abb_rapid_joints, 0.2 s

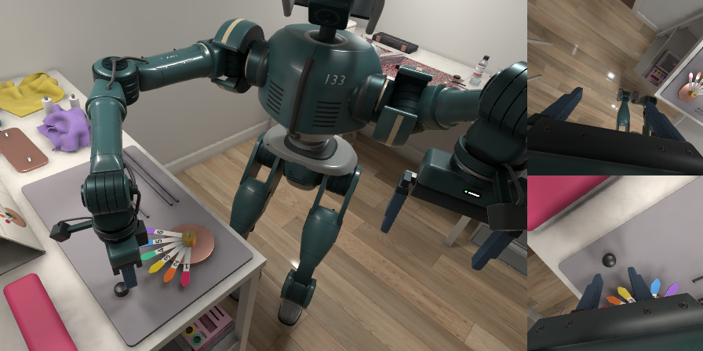R joints 91 25 -98 68 -86 83 -101, 569 -151 60, -1 0 -100, -59 -81 0, 45. L joints 141 48 -123 87 122 -100 32, 454 305 322, 0 0 -100, 0 -100 0, 110. Torso joints 329. Base. Camera 840 193 664, -72 -26 -65, -43 90 12
T_ROB_R: MoveAbsJ [90.7,24.9,-98.4,68.4,-85.9,82.9,-100.6], vmax, fine, tool0;
T_ROB_R: g_MoveTo 45.3;
T_ROB_L: MoveAbsJ [141.4,47.8,-123.3,87.3,121.7,-99.7,32.3], vmax, fine, tool0;
T_ROB_L: g_MoveTo 110.0;
Set_torso [329.0];
Set_base [0.0,0.0,0.0];

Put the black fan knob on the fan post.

T_ROB_R: MoveAbsJ [90.3,22.7,-98.1,63.4,-85.9,83.0,-104.8], vmax, fine, tool0;
